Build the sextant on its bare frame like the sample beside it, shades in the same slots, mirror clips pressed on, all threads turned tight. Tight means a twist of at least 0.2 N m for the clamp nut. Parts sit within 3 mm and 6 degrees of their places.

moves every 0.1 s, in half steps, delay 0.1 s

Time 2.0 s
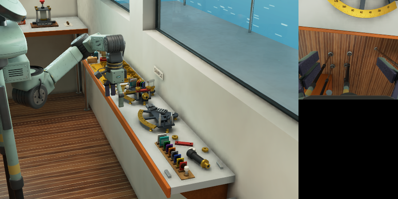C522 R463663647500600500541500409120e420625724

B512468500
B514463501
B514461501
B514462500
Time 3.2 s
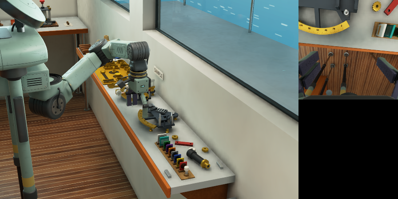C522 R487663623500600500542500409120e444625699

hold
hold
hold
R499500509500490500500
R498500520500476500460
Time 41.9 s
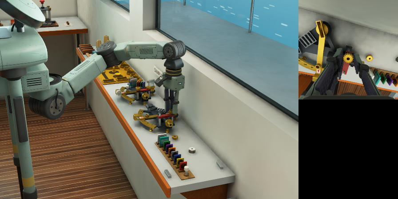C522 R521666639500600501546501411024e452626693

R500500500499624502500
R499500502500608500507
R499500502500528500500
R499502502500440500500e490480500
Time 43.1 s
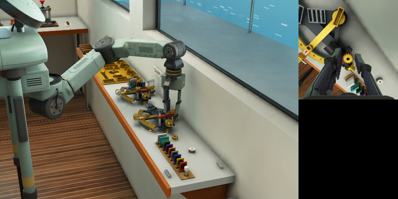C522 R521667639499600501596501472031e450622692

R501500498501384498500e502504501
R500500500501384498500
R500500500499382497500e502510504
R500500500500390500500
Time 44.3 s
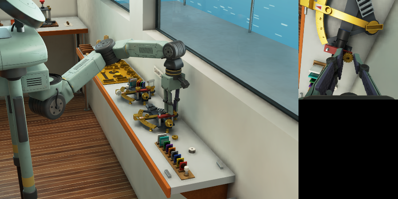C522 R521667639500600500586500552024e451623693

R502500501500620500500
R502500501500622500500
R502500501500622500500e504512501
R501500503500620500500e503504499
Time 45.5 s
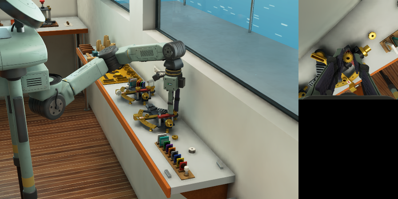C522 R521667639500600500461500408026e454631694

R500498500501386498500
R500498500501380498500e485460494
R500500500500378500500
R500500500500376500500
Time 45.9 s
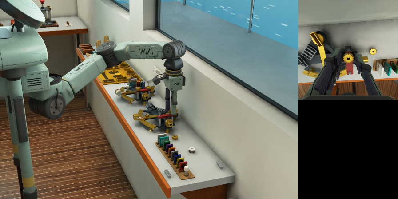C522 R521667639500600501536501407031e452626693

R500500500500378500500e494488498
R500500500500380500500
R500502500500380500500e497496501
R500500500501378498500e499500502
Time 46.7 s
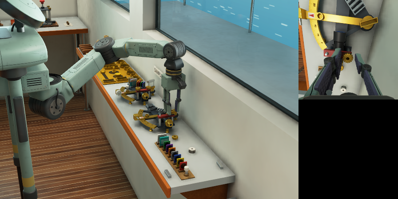C522 R521667639499600500584500554031e450622692

R500500500500478500500
R500500500500566500500
R500500500500612500500
R500500500500622500500
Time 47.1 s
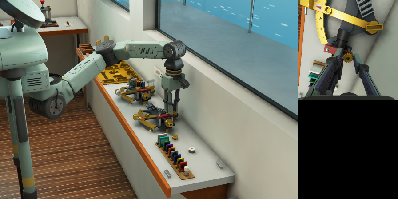C522 R521667639500600501585500553024e452625693

R500500500499624502500
R502500501499620502500
R502500501500622500500e499502502
R502500501500620500500
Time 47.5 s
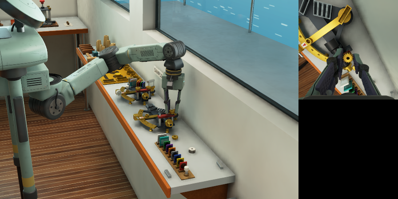C522 R521667639500600500594500467023e455631693

R501500503500620500500e498494499
R501500503500620500500e497496501
R501500503500620500500
R502500501500618500500e498494499
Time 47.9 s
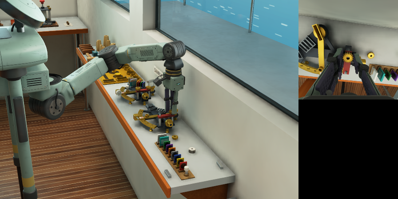C522 R521667639500600500535500406023e454631694

R502500501500622500500
R502500501500604500510
R502498501500524500508
R499500502501436498500
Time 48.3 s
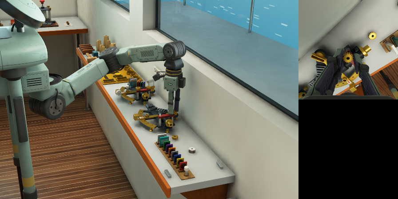C522 R521667639500600500461500408025e455632693

R497500501501388498500
R500500500500378500500e486462495
R500500500500380500500
R500500500500380500500
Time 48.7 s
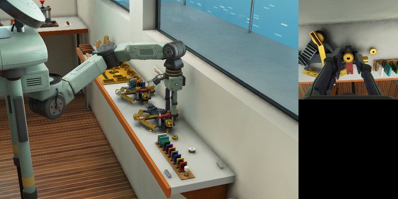C522 R521667639500600501536501407031e453627693

R500500500500378500500
R500500500500378500500e495488497
R500498500501378498500
R500500500501382498500e502504501
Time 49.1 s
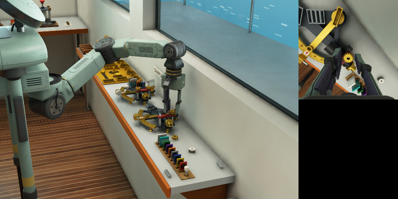C522 R521667639499600500595501469031e451622692

R500498500501380498500
R501502498498380499500e503510502
R500500500500378500500e500502500
R500500500500388500500e500500500
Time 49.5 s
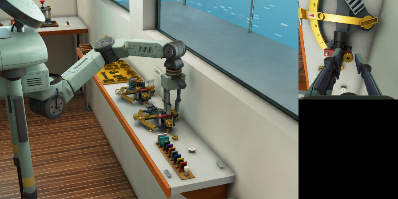C522 R521667639500600500585500553031e450621692

R500500500501426498500
R500500500
R500500500500496500500
hold
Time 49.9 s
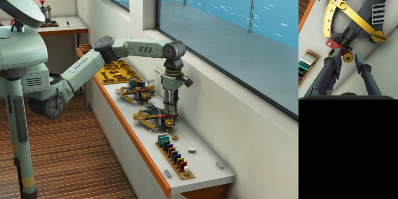C522 R521667639500600501555499584031e450621692

R500500500500508500484
R500500500500550500500
R500500500500594500500
R500500500499616502500
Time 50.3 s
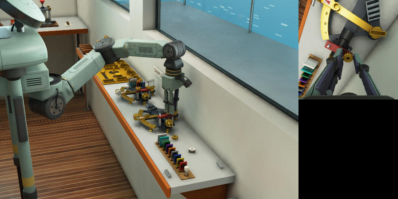C522 R521666639500600501572500569024e450622692

R500500500499622502500
R500500500500620500500
R500500500500620500490
R500500500500620500500e503506499
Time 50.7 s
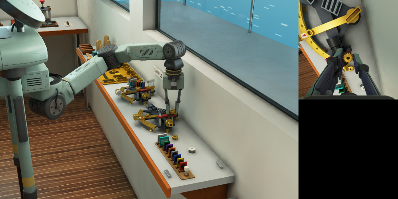C522 R521667639500600500599500489023e453629693

R500500500499622502500
R500500500500620500500e500500500
R500500500500622500500e497494501
R500500500500622500500
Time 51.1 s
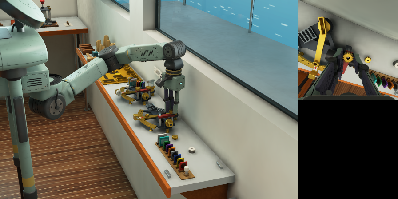C522 R521667639500600500555500417023e454631694

R500500500502620501500e498496499
R500500500500622500500e497496501
R502500501500606500510
R502500501500524500508
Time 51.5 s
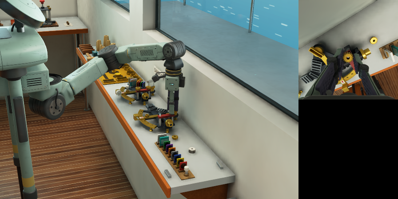C522 R521667639500600500472500404023e454630694

R500500500500436500500
R497498501500390500500
R498500499500378500500
R502500501501378498500
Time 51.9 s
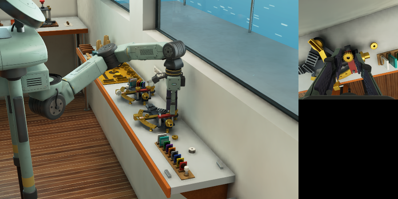C522 R521666639500600500516500401031e453629693

R502500501500380500500
R500500500500380500500
R500500500500378500500e494488498
R500500500500378500500
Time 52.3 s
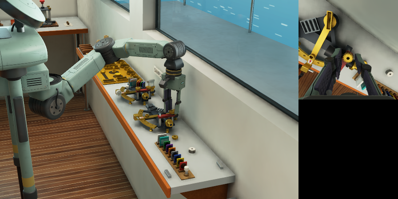C522 R521667639500600501586501450031e451622692

R500500500500382500500e500500500
R500500500501378498500e499500502
R500500500501378498500e503510502
R500500500501378498500e500500500
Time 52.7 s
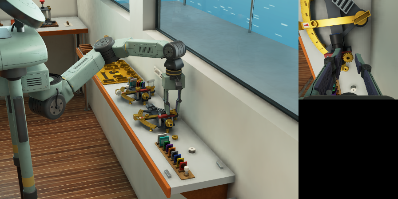C522 R521667639500600501594500534031e450621692

R500500500500396500484e503510502
R500500500500478500500
R500500500500566500500
R500500500500610500500
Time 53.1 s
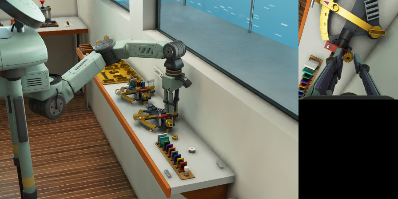C522 R521667639500600501573500568024e451624692

R500500500499618502500
R500500500499620502500
R500500500500624500500e505516503
R500500500500620500500e503502499
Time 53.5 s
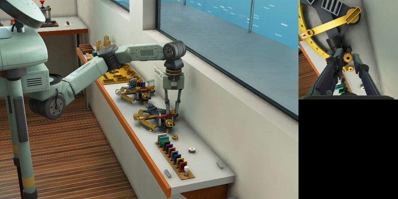C522 R521667639500600500599500489023e454630693

R500500500500620500500
R500500500499618502500e498496499
R500500500499622502500
R500500500500620500500e500498500
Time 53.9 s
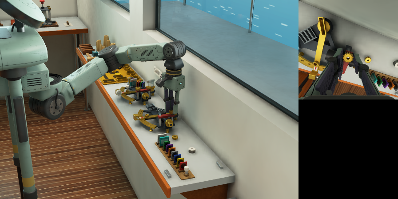C522 R521667639500600500556500417023e454631693

R500500500500624500500e498494499
R500500500500620500500
R499500502500604500510
R499498502500522500508
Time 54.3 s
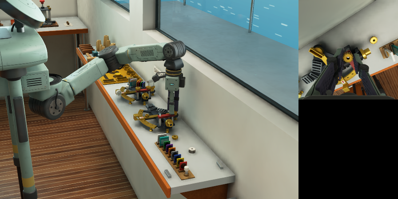C522 R521667639500600500472500404023e454631693

R500498500500434500500
R500498500500388500500
R500500500501380498500
R499500502500378500500
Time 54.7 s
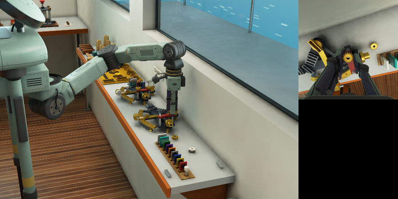C522 R521667639500600500515500401023e454630693

R500498500500378500500
R502500501500378500500e484460491
R500500500500380500500e490472493
R500500500500378500500e496490499
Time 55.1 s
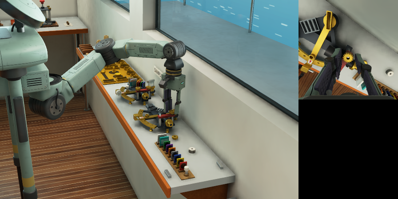C522 R521667639500600500586500449031e451623692

R500500500500382500500e502504501
R500500500501380498500e500502500
R500500500501380498500e502504501
R500498500500378500500e500500500
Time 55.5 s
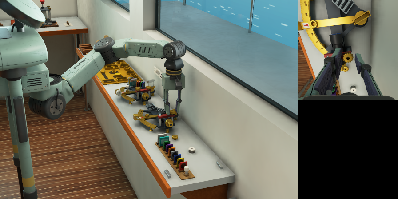C522 R521667639500600501594500534031e450622692

R500500500500390500500
R500500500500428500500
R500500500500470500500
R500500500500494500500
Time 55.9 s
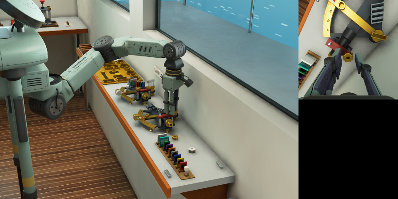C522 R521666639500600500555500583031e450620692

hold
R498500499500510500484
R500500500500550500500
R500500500500594500500
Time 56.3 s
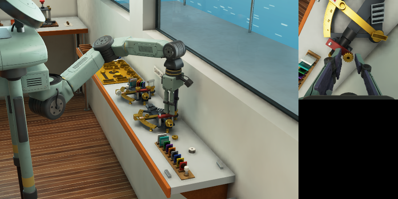C522 R521667639500600500560500580029e450620692

R500500500500616500500
R500500500500620500500
R500500500499620502500
R500500500499622502500
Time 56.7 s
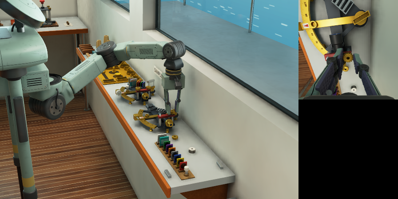C522 R521667639500600501599500511023e452626693

R500500500499622502500e509518501
R500500500500620500500e503502499
R500500500500620500500
R500500500500622500500e498496499
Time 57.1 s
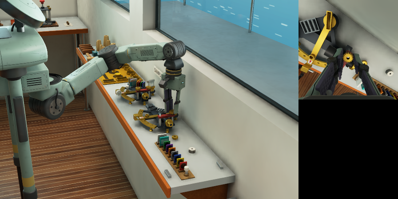C522 R521667639500600500572500430023e454630693

R500500500500620500500e498494499
R500500500500622500500
R499500502502622501500
R499500502502606501510e501498498
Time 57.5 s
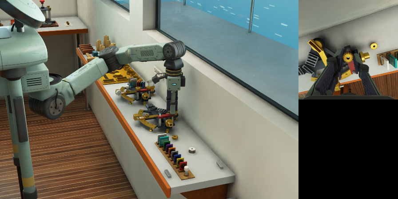C522 R521667639500600500492500400023e454631694

R499500502500522500508e490472498
R500500500500434500500
R501500498500388500500
R500500500500380500500
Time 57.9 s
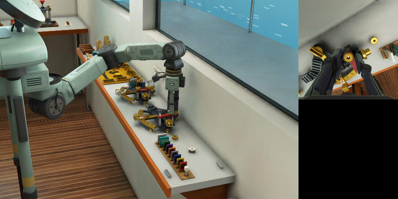C522 R521667639500600501493501400031e453629693

R499500502501378498500
R500498500501380498500
R500500500500378500500e491486499
R500500500498378499500
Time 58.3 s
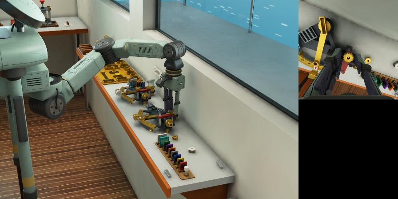C522 R521666639500600501573501432031e451622692

R500500500500380500500e500502500
R500498500501380498500e501500498
R501500498501382498500e503508502
R500500500500382500500
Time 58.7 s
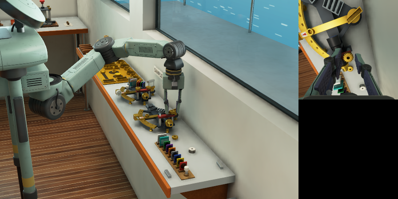C522 R521667639500600501599500513031e450621692

R500500500500380500500e503506502
R499500502500394500484
R500502500500476500500
R500500500500566500500
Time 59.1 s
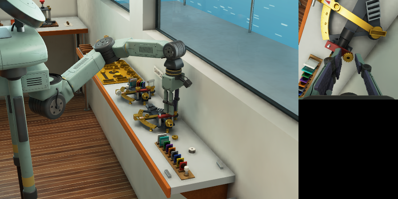C522 R521667639499600500563500577030e450622692

R501500498500612500500
R500500500500622500500
R500500500500622500500
R500500500499620502500
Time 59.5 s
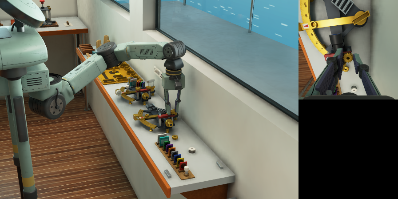C522 R521667639500600501599500511023e453627693

R500500500499622502500e504510501
R500500500499620502500
R500500500500622500500e501500498
R500500500500622500500e498494499
